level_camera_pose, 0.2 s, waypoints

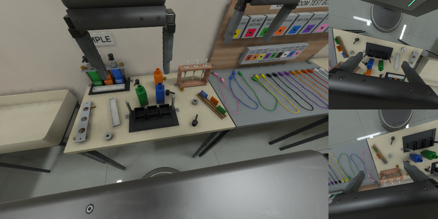R 241 135 351, 0 100 0, -99 0 -15, 110. L -56 126 188, 0 100 0, -99 0 -15, 110. Base. Camera 1315, 0 81 58, 100 0 0
R560534338500600500401500485110 L486532297500600500401500485110 B500500500

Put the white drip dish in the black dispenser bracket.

R561535338500600500403500477105 L484533298500600500403500476107
